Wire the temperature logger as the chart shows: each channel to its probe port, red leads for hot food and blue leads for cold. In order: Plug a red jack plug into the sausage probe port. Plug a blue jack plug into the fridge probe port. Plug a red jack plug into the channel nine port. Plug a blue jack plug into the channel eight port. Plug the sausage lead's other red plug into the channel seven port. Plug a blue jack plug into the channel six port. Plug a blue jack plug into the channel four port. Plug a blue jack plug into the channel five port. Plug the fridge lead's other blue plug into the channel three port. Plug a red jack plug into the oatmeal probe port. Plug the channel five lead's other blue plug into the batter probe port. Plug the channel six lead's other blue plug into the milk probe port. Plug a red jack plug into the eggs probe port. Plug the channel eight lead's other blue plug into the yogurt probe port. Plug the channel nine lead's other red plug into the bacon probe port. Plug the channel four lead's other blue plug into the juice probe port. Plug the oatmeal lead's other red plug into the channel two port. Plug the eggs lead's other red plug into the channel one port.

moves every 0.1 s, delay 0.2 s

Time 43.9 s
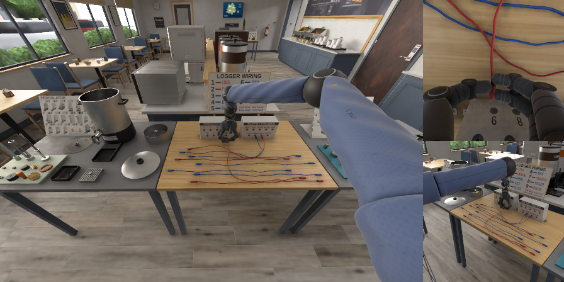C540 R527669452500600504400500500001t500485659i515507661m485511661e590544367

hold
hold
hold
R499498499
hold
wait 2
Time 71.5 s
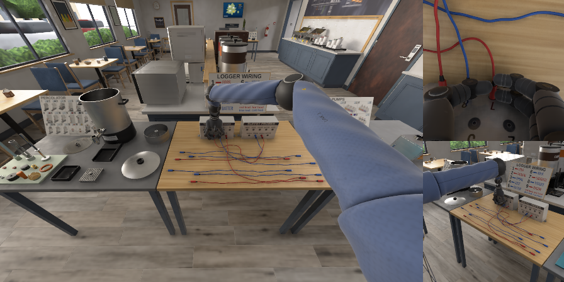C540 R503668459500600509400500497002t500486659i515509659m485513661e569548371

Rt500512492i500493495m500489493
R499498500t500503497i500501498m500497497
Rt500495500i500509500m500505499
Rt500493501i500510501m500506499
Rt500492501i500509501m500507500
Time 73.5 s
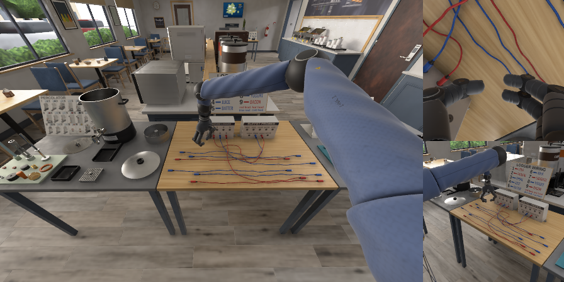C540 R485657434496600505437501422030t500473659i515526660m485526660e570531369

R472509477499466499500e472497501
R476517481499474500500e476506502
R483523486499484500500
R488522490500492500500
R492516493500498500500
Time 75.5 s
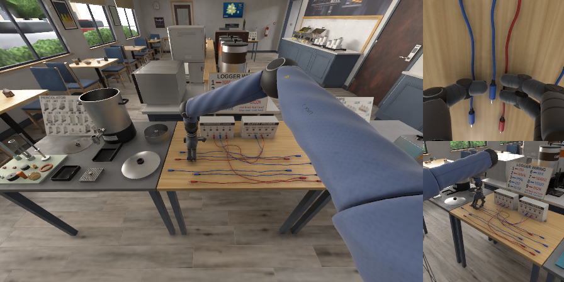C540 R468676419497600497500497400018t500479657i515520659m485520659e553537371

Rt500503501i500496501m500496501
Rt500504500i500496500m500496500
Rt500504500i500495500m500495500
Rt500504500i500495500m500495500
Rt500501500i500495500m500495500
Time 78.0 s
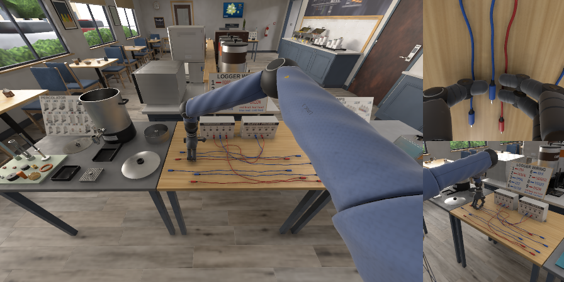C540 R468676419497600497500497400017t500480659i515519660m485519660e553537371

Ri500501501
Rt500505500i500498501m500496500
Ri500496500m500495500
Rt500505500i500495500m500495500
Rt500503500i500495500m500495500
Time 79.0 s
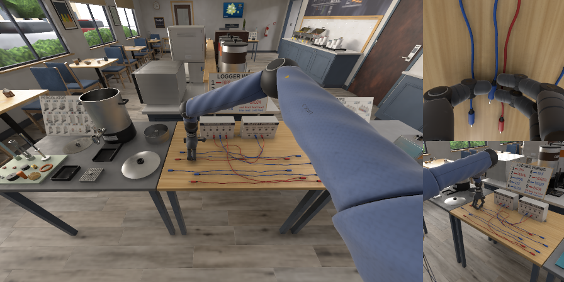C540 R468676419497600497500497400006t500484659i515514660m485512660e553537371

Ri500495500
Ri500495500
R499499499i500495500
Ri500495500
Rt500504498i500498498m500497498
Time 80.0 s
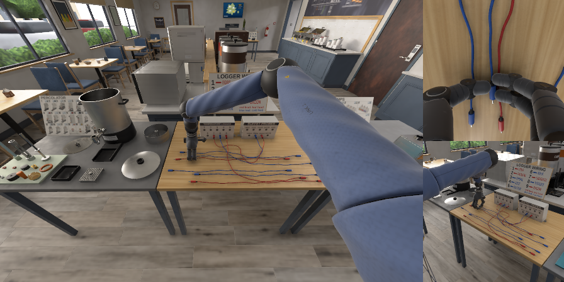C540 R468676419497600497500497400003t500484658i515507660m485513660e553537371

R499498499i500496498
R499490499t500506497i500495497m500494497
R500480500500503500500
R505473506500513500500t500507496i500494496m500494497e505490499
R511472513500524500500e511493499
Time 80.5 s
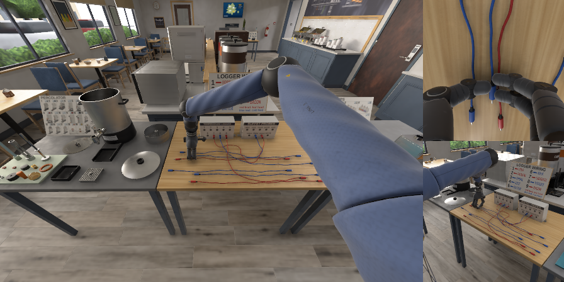C540 R468673419497600497499497400003t500485658i515507660m485512660e553536371

R514476517501531500500
R515482519501534500500t500508496i500493496m500493497
R515485520500536499500
R516487519500536499500t500509495i500492495m500492496
R517489518501535499500e508509501
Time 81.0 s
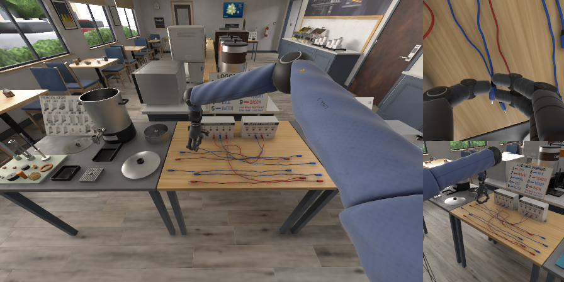C540 R475661428496600500450498413002t500485658i515507660m485512660e561533370

R520492518501535500500t500511494i500491495m500491495e509509501
R521497518501535500500e509512501
R521502518501534500500
R519508521501533499500t500512493i500489494m500490495
R515513524501530499500
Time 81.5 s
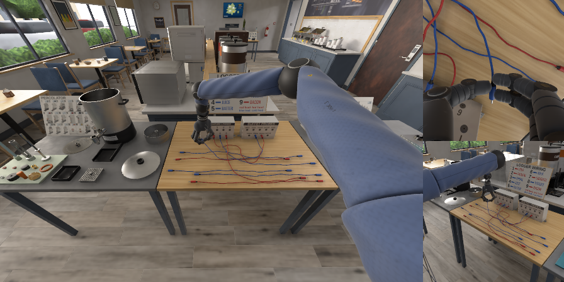C540 R486658438497600503407499463002t500485659i515507661m485512660e568537371

R507517525501519499500t500513492i500489493m500489494
R503518523501507499500
R500514517t500514492i500488493m500488494
R499508511
R499503505t500515491i500487492m500487493
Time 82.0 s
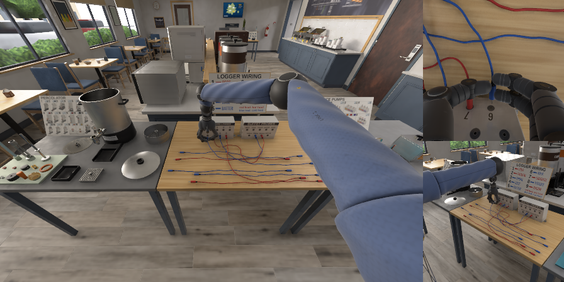C540 R492667451500600504400500499002t500485659i515507661m485512661e564548372

hold
R499499499501500500500t500516490i500486491m500486492
hold
R499498499501500500500
R499498500501501500500t500517489i500485490m500485491
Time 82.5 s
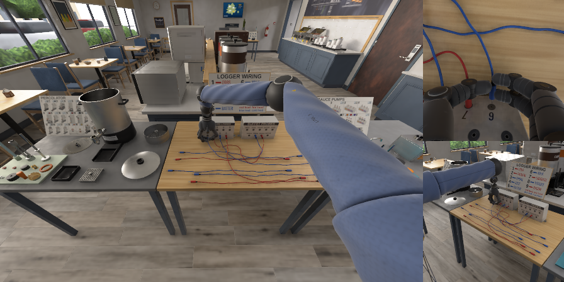C540 R492669454500600505400500498002t500485659i515507661m485512661e561550372

R499498502500502500500
R499499503500502500500
R499498503
R499498503
R499498503
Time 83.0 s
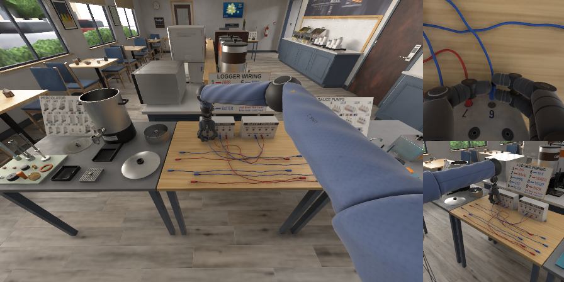C540 R492669455500600505400500501001t500485659i515507661m485512661e560550372

R499499503
R500498504
hold
hold
hold
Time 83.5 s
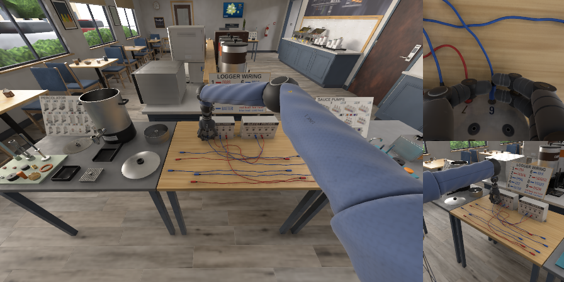C540 R491669457500600505400500501001t500485659i515507661m485512661e558551372

hold
R499498500
R499498502
R499498504
R499498505
R500498506
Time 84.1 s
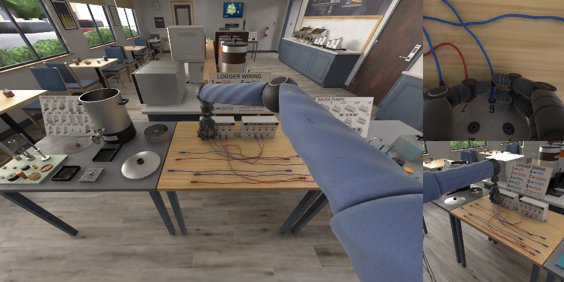C540 R491669458500600505400500501001t500485659i515507661m485512661e557551372

R500498507
R500498508
R500498503
R500498501
R500498499e497500500
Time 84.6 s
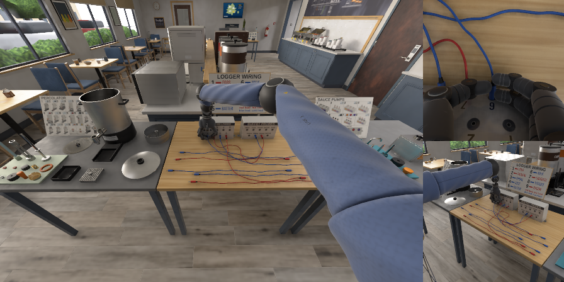C540 R491669460500600505400500501001t500485659i515507661m485512661e555552373

R500498497e498498500
R500498499
R499498502m500484491
Rt500515490i500488491m500487492
R499498501t500506495i500498495m500495496
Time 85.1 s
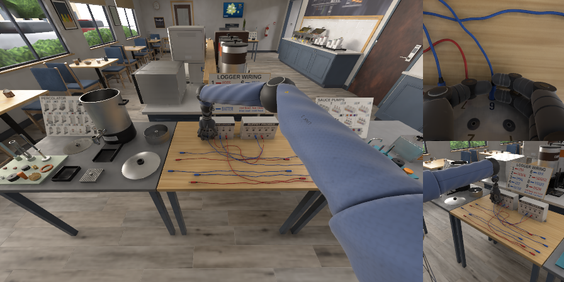C540 R491669459500600505400500501001t500485659i515507661m485512661e556551372

Rt500497499i500509498m500504498
R500498500t500494500i500512499m500507499
Rt500493501i500512500m500507500
Rt500494501i500506501
Rm500501500
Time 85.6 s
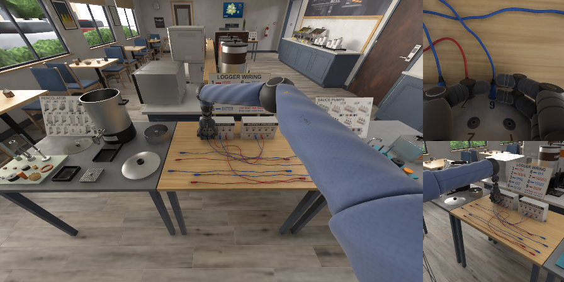C540 R491669460500600505400500501011t500482658i515515659m485516659e555551372

Rt500497500
R499497498t500496500i500502500m500502500
R499488494t500496500
R498479487500499500500t500499500
R494474472500497500500t500501500
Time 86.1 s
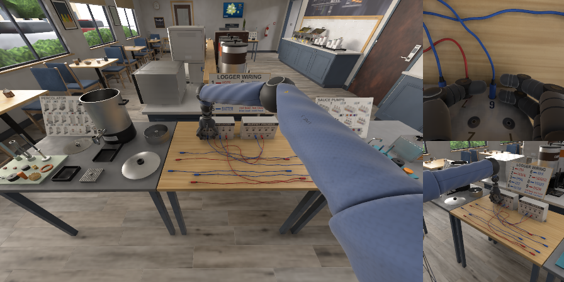C540 R491668459500600505400500501021t500476659i515520660m485520660e555551372

R487476460499493500500t500498500i500505500m500505500
R477483455499482500500
R468492456499471499500e497485498
R464497458499466499500e487486499
R464499459499465499500e487489499
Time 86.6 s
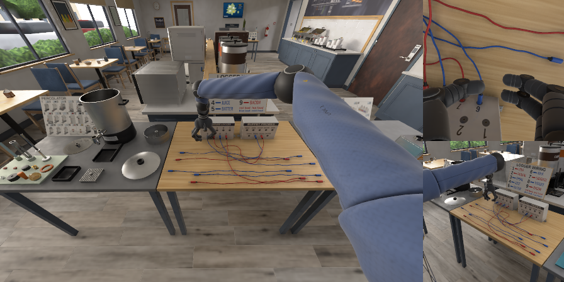C540 R484658442499600506402500481029t500474658i515525660m485525660e565542371

R466499460499465500500e485492500
R466501461499465500500e483491499
R466502461499465499500
R465503461499465499500
R465504461499465500500
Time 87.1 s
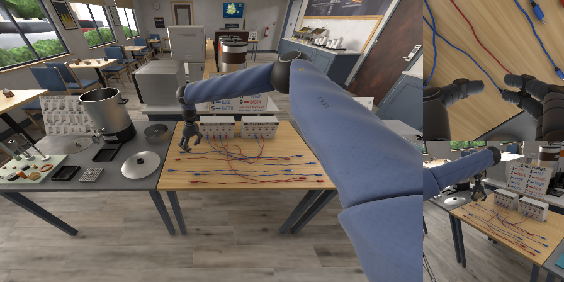C540 R466657421497600504434501425030t500473658i515526660m485526660e559532370

R466505461499466500500
R467507462499469499500
R468510464499475500500
R473514469500485500500e476506499
R480516477500494500500e481510500
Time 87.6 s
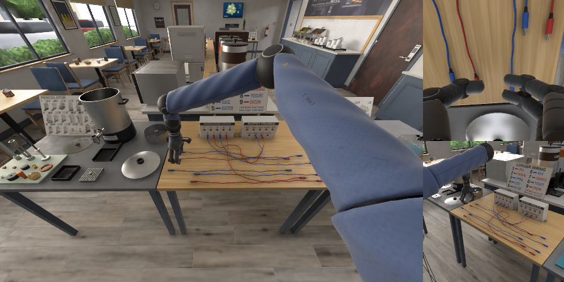C540 R448661401497600501491501400030t500473658i515526660m485526660e546528369

R486514485e489513501
R492511490e493511501
R497505495
R499501498
hold
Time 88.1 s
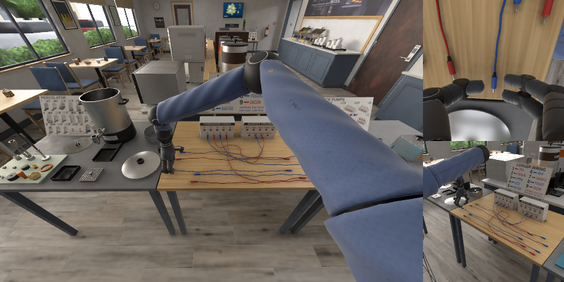C540 R440669391497600500500500400030t500473658i515526660m485526660e537532369

hold
R501504499
R502509498t500504500i500496500m500496500
R502512498i500499500m500499500
R501511498t500507498i500496499m500496499
R500509499t500500499i500499500m500499500
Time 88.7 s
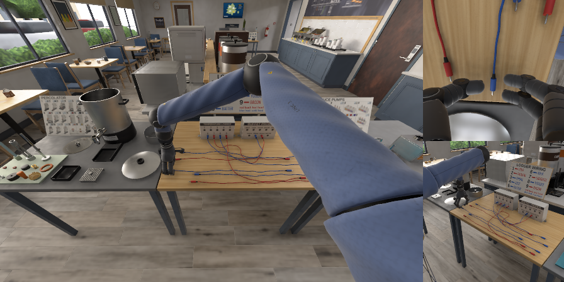C540 R441671391497600500500500400029t500474658i515525660m485525660e537534370

R499506499t500502499i500496499m500496499
R499504499t500499501i500498500m500499500
Rt500501500m500498500
R500500499t500501501i500498501m500498501
Rt500504501i500496501m500496501
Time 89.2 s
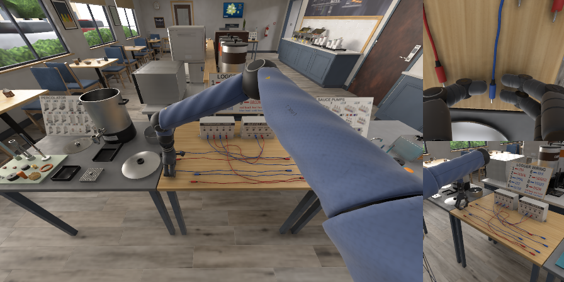C540 R441676391497600500500500400020t500478657i515521659m485521659e537538370

Ri500495501m500496501
R499499499t500504500i500495500m500495500
Rt500503500i500494500m500495500
Rt500503500i500494500m500494500
Rt500503500i500494500m500495500
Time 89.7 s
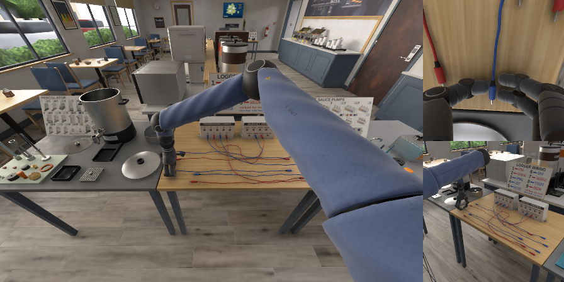C540 R441676391497600500500500400012t500482659i515516661m485517660e537538370

Rt500504500i500494500m500494500
Rt500502498i500497498m500497498
Rt500504498i500496498m500496498
Rt500505497m500495497
Ri500496498
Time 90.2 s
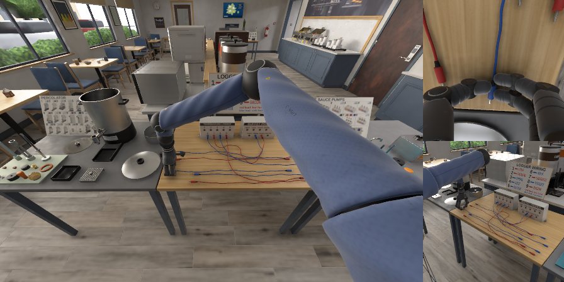C540 R441676391497600500500500400003t500485659i515510661m485511661e537538370

Rt500506497
Ri500496498
R499497499i500495497m500494497
R500489499t500507496m500493497
R502480501500501500500
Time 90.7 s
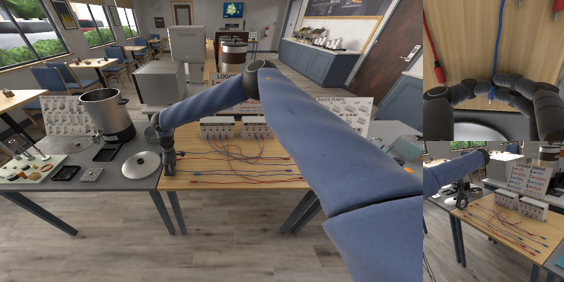C540 R441676391497600500500500400002t500485659i515509660m485511661e537538370

R514474511500504500500
R527472521500508500500t500509495i500494497m500492496e526483500
R538473529500518500500e535488501
R542476532500528500500e539495501
R543478534500533501500t500510494i500493496m500491495e539500501
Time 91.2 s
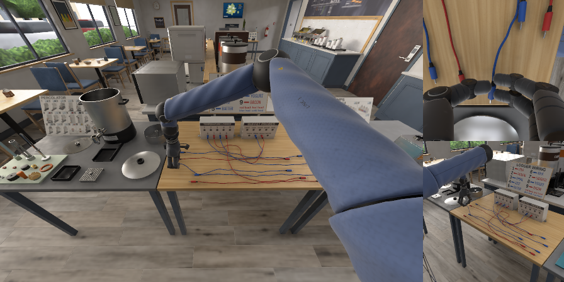C540 R449665397496600501490501400002t500485659i515508660m485511661e544531370

R544480534500534500500e536502500
R545483533500535500500t500511494i500492496m500490495e534502499
R545485532500535500500e533503498
R547487532500535500500t500512493i500491495m500489494e531505498
R548490531500534500500e529508498
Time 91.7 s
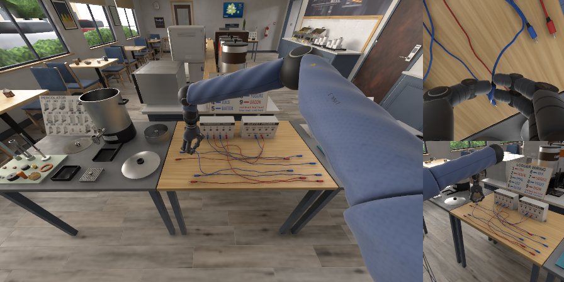C540 R473654416497600503433500426002t500485659i515508660m485511661e566529369

R549493530500534500500t500513492i500490494m500488493e529509497
R549496528500533500500e527510497
R551500528500530499500e524511497
R551502528501525499500t500514491i500489494m500487493e522511497
R546504529501515499500e515510498
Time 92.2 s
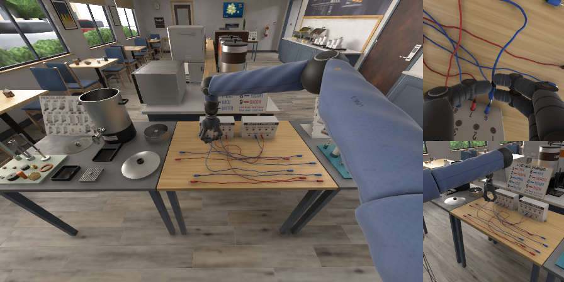C540 R500651432498600504402499480001t500486659i515508660m485511661e583532367

R537504530t500515490i500488493m500486492e507508499
R522505529e493509503
R509505526t500516490m500485492e485510505
R501504519e484510505
R500503512501500500500t500517489i500487492m500484491e488509504
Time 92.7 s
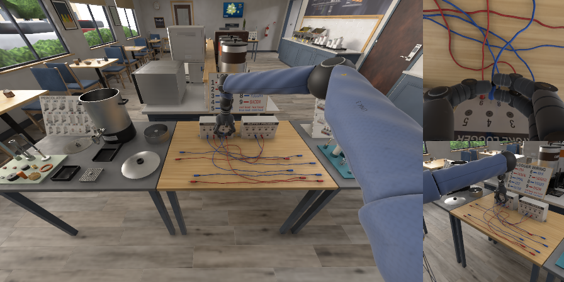C540 R519654449500600504400500499001t500486659i515508660m485511661e589536366

R499501506e493505502
hold
hold
hold
hold
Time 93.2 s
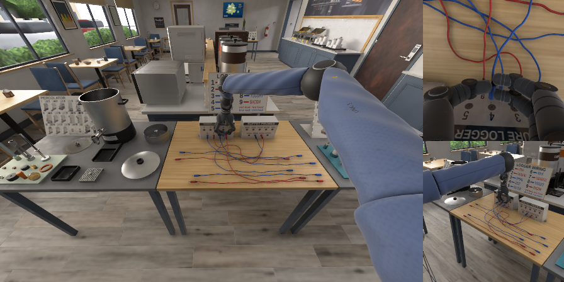C540 R520656454499600505400499499001t500486659i515508660m485511661e586538368

hold
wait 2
R498498500
R498498502500499499500
R499499503
R499499503
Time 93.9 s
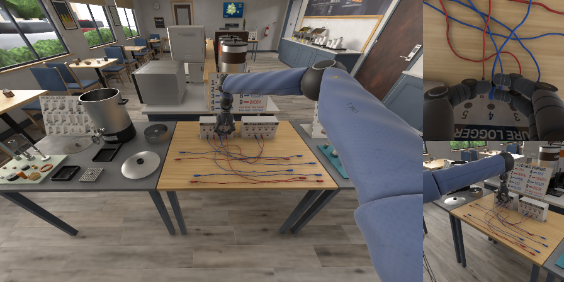C540 R520655454500600505400500499001t500486659i515508660m485511661e585538368

R499498503
R499498503
R499498503
R499498503
R499498503
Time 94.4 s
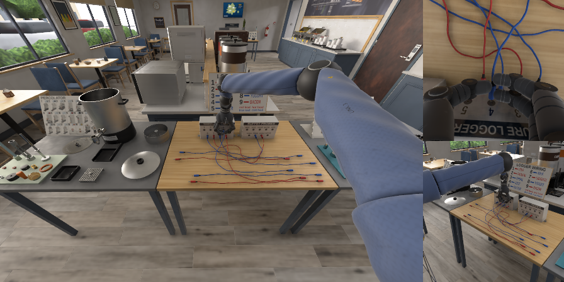C540 R520656456500600505400500498001t500486659i515508660m485511661e583538368

R499498502500500500500
hold
hold
R500498501
R500498504
R500498506
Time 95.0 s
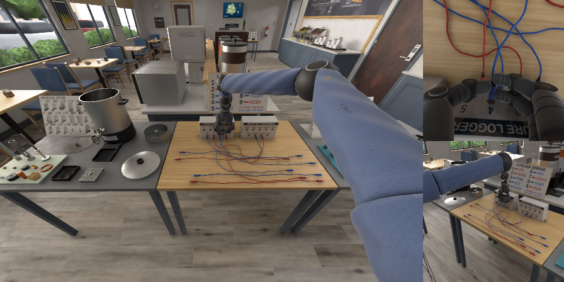C540 R520656457500600504400500498001t500486659i515508660m485511661e581539369

R499498506t500518488i500486491
R500498506
R500498507
hold
R499498501
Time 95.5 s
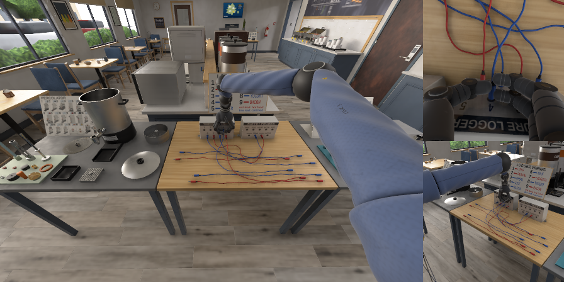C540 R520656460500600504400500498001t500486659i515508660m485511661e579539370

R499498499
R499498497
R499498498
R499498500t500516490i500488493m500485492
R499498502
